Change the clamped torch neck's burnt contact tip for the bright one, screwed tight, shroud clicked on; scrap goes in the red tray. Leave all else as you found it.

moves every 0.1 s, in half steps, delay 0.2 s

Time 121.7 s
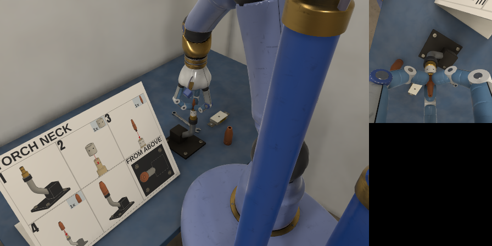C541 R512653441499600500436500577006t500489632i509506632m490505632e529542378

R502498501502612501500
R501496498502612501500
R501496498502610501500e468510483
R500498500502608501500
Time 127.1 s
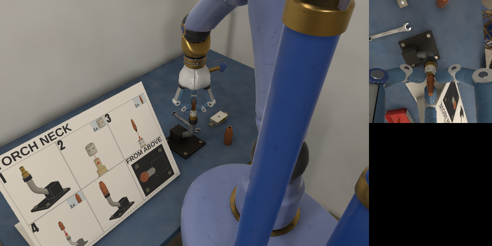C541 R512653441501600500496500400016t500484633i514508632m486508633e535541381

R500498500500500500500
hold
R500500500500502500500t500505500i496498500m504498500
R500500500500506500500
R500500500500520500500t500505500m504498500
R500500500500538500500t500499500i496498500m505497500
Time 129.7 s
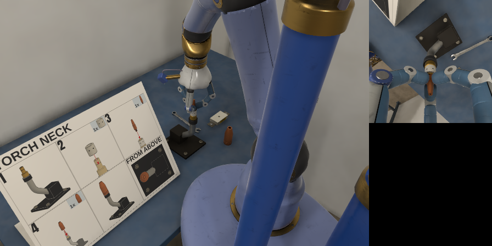C541 R512653441500600500543500590006t500489632i510505632m491505632e522544375

R500498500502610501500
R500498500502610501500
R501498498502610501500
R501498498500610500500
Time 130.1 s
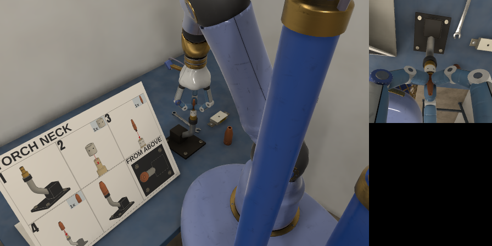C541 R512653441500600501595500531006t500489632i509505632m490505632e513548371

R500498500500586500500
R502498501500542500500
hold
Ri495496496m505498497
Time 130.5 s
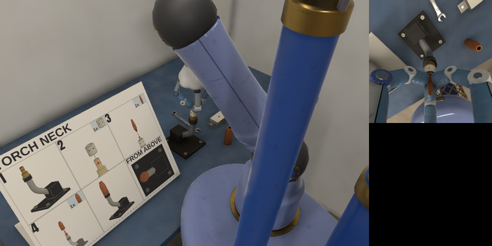C541 R512653441500600500589500454006t500489632i509505632m491505632e501555368

R500498500500500500500t500503498i497497497m504499498
hold
Rm504498497
R500498500500498500500t500502499i498499498m502499498
R502498501500492500500t500501500i499500500m500499500
R502498501500480500500t500499500i501500500m499500500
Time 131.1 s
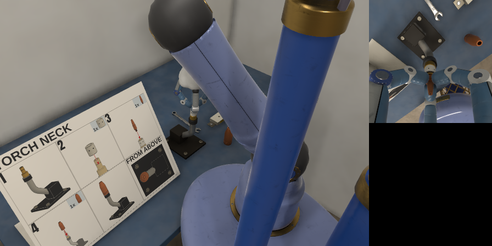C541 R512653441500600500588500453006t500489633i510505632m490505633e500555368

R500498500500462500500t500498500i501501500m499501500
R501500498500438500500t500497499i502501499m499502499
R501500498498412499500i503502500m498502500
R500500500498396499500t500497500i503502500m497502500
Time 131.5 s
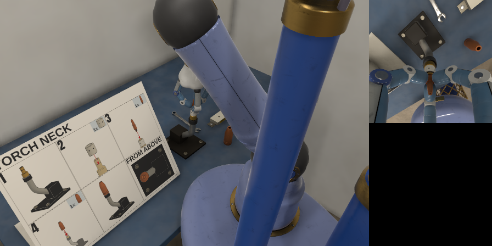C541 R512653441500600500594500467009t500487633i511506632m489506633e503553369

R499498502500390500500i502501500e551474517
R500498500500390500500
R500500500498390499500i501500500
R500500500498388499500
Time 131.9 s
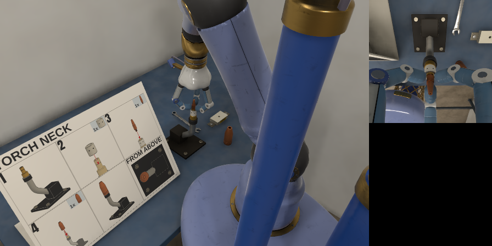C541 R512653441500600500593500538015t500484633i513508632m486508633e514547372

R500500500498390499500
R500500500498390499500
R500500500498390499500e523494512
R500498500497390501500
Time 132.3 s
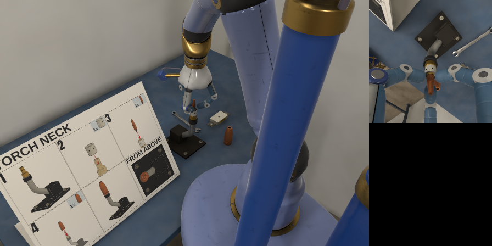C541 R512653441500600500536500593016t500483633i514508632m486508633e524543375

R500500500497388501500
R502500501500390500500
R500500500500392500500
R500498500498392499500e505500504
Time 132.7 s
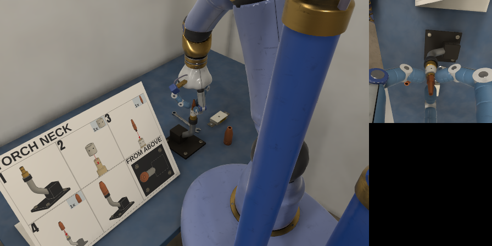C541 R512653441499600500455500589017t500483633i514508632m486508633e529542378

R500500500498390499500
R498500499498388499500
R500500500498388499500
R502500501500390500500
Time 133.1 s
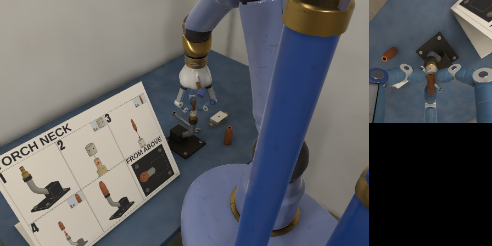C541 R512653441500600500404500530017t500483633i514508632m486508633e531542379

R500500500500390500500
R500500500498390499500
R500500500498388499500
R500500500500390500500
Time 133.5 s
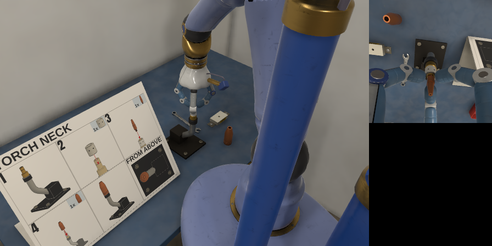C541 R512653441500600500419500441017t500483633i514508632m486508633e534541381

R501500498500388500500e503498499
R500500500500412500500
R500500500500456500500
hold
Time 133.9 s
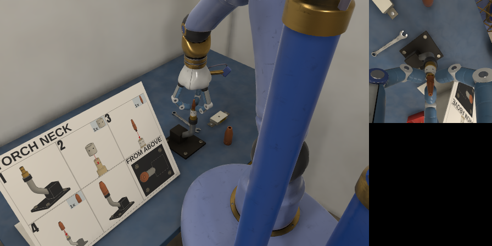C541 R512653441501600500486500401017t500483633i514508632m486508633e535541381

R500498500
hold
R500500500500504500500t500505500i496498501m505497500
R500500500500506500500
